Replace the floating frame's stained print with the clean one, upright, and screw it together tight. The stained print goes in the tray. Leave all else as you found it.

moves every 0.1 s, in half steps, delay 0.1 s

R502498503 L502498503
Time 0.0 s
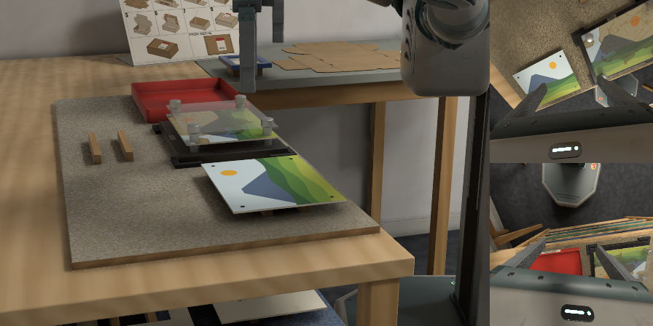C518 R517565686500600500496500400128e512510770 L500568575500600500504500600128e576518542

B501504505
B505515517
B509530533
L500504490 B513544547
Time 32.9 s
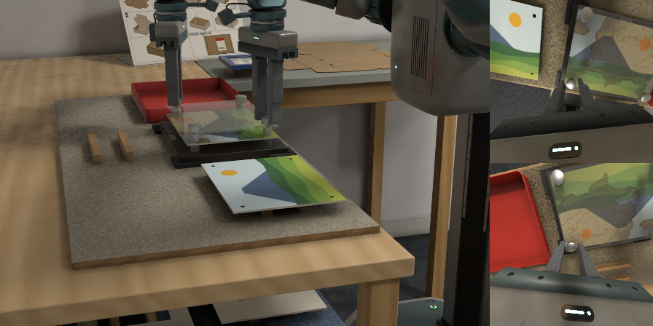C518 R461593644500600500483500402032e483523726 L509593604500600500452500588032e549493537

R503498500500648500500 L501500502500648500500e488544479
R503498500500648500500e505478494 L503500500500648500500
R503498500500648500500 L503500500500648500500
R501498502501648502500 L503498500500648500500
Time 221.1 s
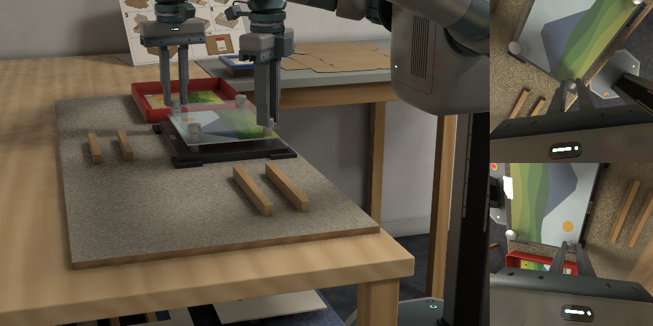C518 R461594644500600500403500477023e482528726 L509594604500600500561500579024e544512528

R503498500500648500500 L501498502500650500500e491532494
R503498500500648500500 L502498503500650500500
R503498500500650500500 L502498503500648500500
R503498500500650500500 L502498503500648500500e492530496
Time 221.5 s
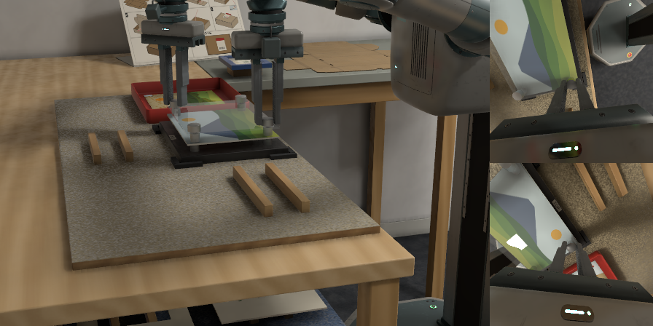C518 R461594644500600500418500557023e482525726 L509594603500600500600500507024e543516527

R503498500500648500500e505478494 L502498503502648499500
R503498500500648500500 L502498503502648499500
R503498500500648500500 L502498503502648499500
R503498500500648500500 L502498503500648500500e494530495
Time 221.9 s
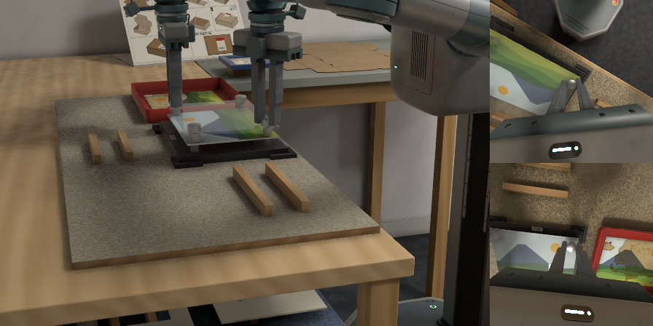C518 R461594644500600500488500599023e483521726 L508594604500600500572500431024e542521526

R503498500500648500500 L504498502500650500500
R503498500500648500500 L504498502500650500500e493524500
R503498500500638500500 L504498502500638500500
R503498500500620500500 L504498502500620500500
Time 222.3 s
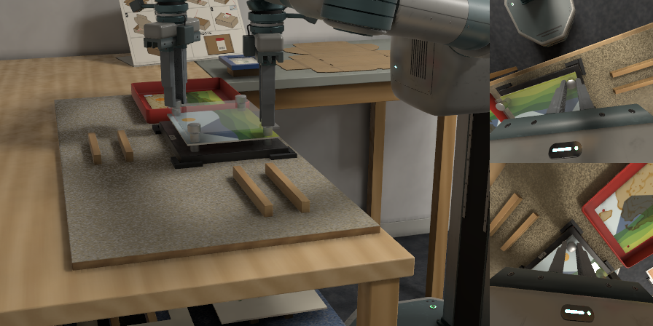C518 R461594644500600500565500576023e484517725 L508594604500600500498500400024e541526526

R503498500500596500500 L504498502500596500500
R501498502500572500500 L503498500500572500500
R501498502500552500500 L501498502500550500500
R502498503500536500500e503492493 L501498502500534500500
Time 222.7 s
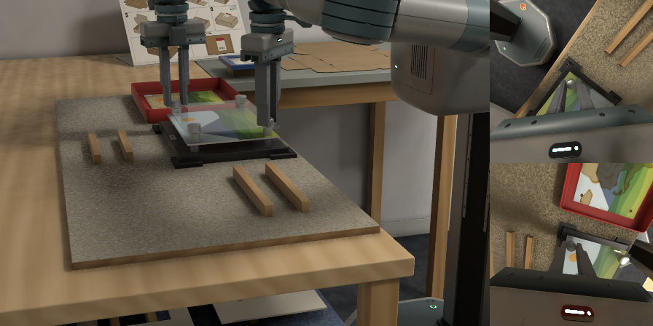C518 R461594643500600500594500534024e485514725 L509594604500600500448500415024e541529525

R502498503500522500500 L501498502500520500500e500500500
L503498500500512500500
hold
hold
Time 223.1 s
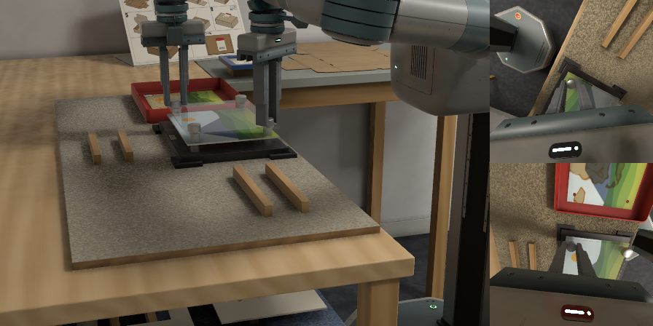C518 R461594644500600500597500523024e485513725 L509594604500600500439500421024e541529525

hold
R503498500500502500513 L501498502500500500513
hold
hold
